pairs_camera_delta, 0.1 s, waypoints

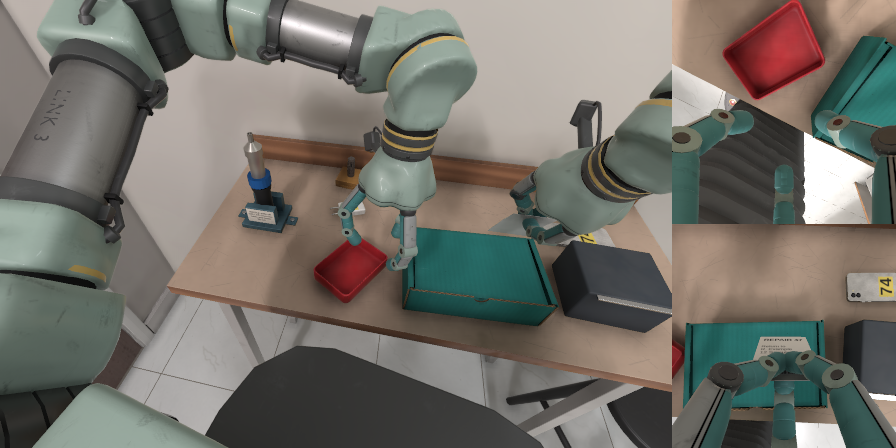R 275 -11 446, 8 24 97, 78 58 -21, 0, tips 0 -5 146, 5 4 147, -7 4 146. L 67 27 462, -8 75 65, 68 -43 59, 60, tips 0 38 147, 33 -19 147, -32 -19 146. Base. Camera 1310, 0 -69 -73

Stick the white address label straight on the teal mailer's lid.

R: position x=-44 y=-1 z=+24 rotation rx=+0.5 ry=+0.5 rz=+0.5 grip=+28 thumb thumb_x=+0 thumb_y=+22 thumb_z=-15 index index_x=-29 index_y=-17 index_z=-25 middle middle_x=+27 middle_y=-15 middle_z=-22 | L: position x=+0 y=+0 z=+0 rotation rx=+0.3 ry=+0.3 rz=-0.6 grip=+1 thumb thumb_x=+0 thumb_y=+0 thumb_z=+0 index index_x=+0 index_y=+0 index_z=+0 middle middle_x=+0 middle_y=+0 middle_z=+0 | base forward=+0 left=+0 turn_left=+0.0
